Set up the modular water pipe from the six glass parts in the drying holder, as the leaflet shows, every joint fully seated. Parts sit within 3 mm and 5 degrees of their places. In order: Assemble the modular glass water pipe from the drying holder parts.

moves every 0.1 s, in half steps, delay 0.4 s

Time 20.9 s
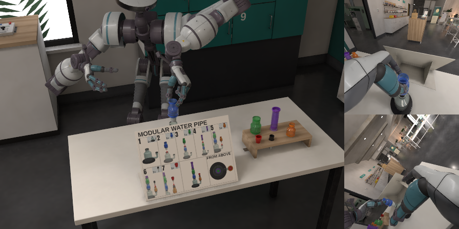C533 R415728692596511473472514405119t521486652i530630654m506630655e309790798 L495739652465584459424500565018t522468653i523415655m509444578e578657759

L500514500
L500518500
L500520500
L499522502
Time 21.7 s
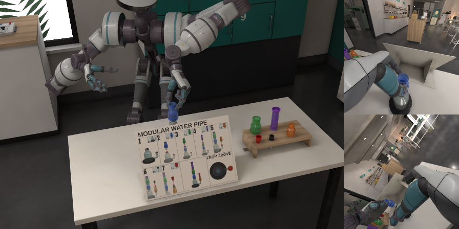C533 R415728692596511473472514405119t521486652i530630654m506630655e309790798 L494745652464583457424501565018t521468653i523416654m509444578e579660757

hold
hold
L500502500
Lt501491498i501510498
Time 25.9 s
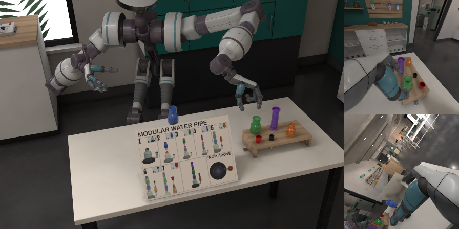C533 R415728692596511473472514405119t521486652i530630654m506630655e309790798 L590756659513585449403499474040t521483653i521400655m509446593e604679778

hold
L502512494t500498500i500502500
L505524486t500499500i500501500
L505532482t500495500i500505500m500500499
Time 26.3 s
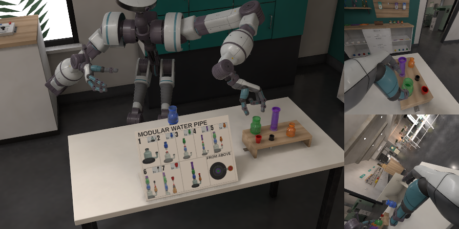C533 R415728692596511473472514405119t521486652i530630654m506630655e309790798 L592758659516585451405500469040t521483653i521400655m509446593e602679775

L503532481t500499500i500501500m500500501
L504526483t500498500i500502500m500500501
L503520488t500493500i501507500m500500498
Lt500499500i500501500m500500499
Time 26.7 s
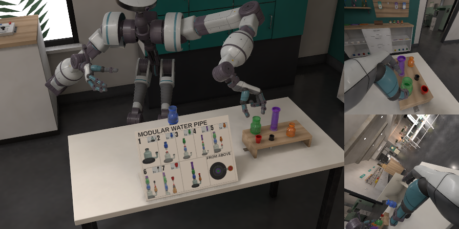C533 R415728692596511473472514405119t521486652i530630654m506630655e309790798 L593762656516586451405500469038t521482653i521402655m509446593e601680772

L501504498m499500500
L500500500m500500501
Lm500500501
Lt500499500i500502500
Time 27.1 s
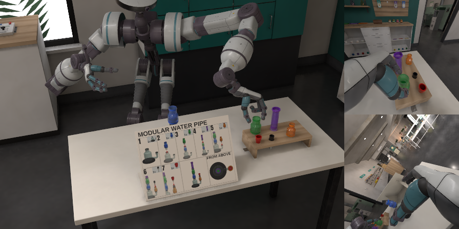C533 R415728692596511473472514405119t521486652i530630654m506630655e309790798 L594767654516586451405500469030t521477653i522407655m509446591e599680769

Lt500495500i500506500
Lt500492500i501509500
Lt500489500i501510500
Lt500490500i501510500
Lt500492500i501505500
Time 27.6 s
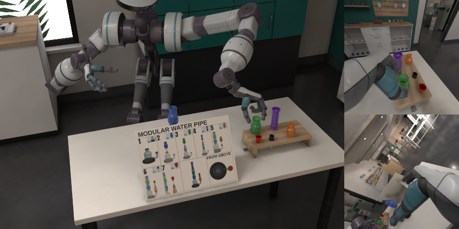C533 R415728692596511473472514405119t521486652i530630654m506630655e309790798 L594767653516585451405500469033t521479653i522405655m508446593e600680769

Lt500501500i500501500
Lt501497499i501506499m500500498
Lt501492498i501511497m500501496
Lt501488497i502512497
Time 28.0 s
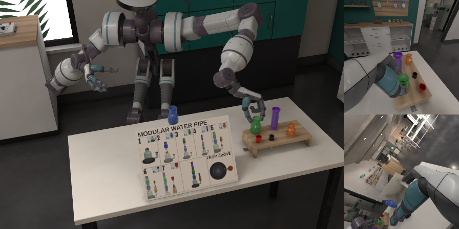C533 R415728692596511473472514405119t521486652i530630654m506630655e309790798 L594767653516585451405500469019t521470653i523415655m508446593e600680769

Lt501486497i502513497m500500496
Lt501486497i502513497m500500496
Lt501486497m500500496
Lm500500496
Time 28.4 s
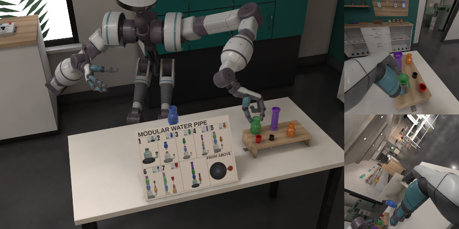C533 R415728692596511473472514405119t521486652i530630654m506630655e309790798 L594767654516586451405500469018t522470653i523417655m509446590e600680769

Li502514497m500500496
L500498500m500500496
L500484500m500500496
L500468500
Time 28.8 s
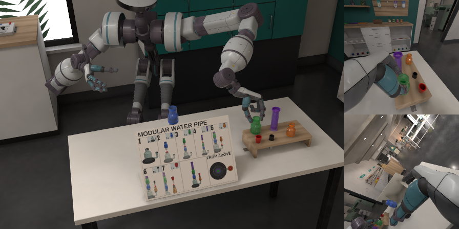C533 R415728692596511473472514405119t521486652i530630654m506630655e309790798 L594767654516586451405500469017t521469653i523417655m509446585e600680769

L499454502m500499498
L496446502500502500500
L481436499500510500500
L464428500500516500500
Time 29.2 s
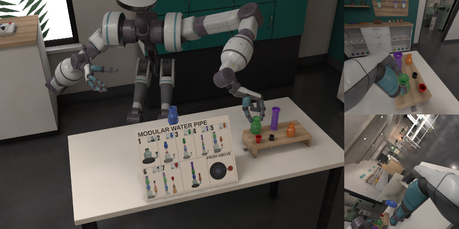C533 R415728692596511473472514405119t521486652i530630654m506630655e309790798 L594765653516585451405500469017t521469653i523417655m509446580e600680770

L444428501500520500500e497470519
L427432501500522500500
L416438499500524500500
L412446498500522500500
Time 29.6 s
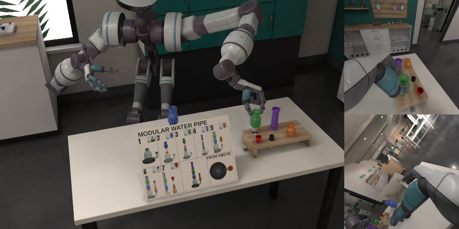C533 R415728692596511473472514405119t521486652i530630654m506630655e309790798 L591753653514586450404500474018t521469653i523417655m509445579e601676774

L411452500500522500500
L408454500500522500500
L406458499500522500500
L405458498499524502500
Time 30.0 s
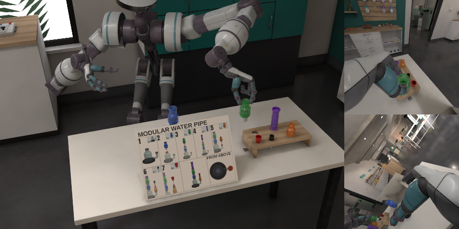C533 R415728692596511473472514405119t521486652i530630654m506630655e309790798 L575739653505585448401500490018t521469653i523417655m509445579e598669776

L406462499501524503500t503486497m500499499
L405464501502522501500
L403466500502522501500
L402468499499524502500
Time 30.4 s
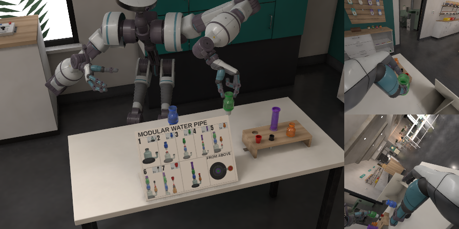C533 R415728692596511473472514405119t521486652i530630654m506630655e309790798 L554729653498585448400501506018t521469653i523417655m509445579e593662774

L402472499499524502500
L402474499499524502500
L402476499499526502500
L402478499502526501500
